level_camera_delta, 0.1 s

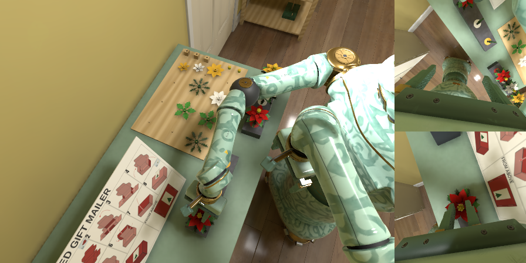R -23 809 120, -21 93 -31, -84 0 54, 25. L 203 624 210, 0 100 0, -24 0 97, 110. Base. Camera 1696, -3 89 45, 100 4 0

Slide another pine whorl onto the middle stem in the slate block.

R499500500500500500505 L500500500 B500500500
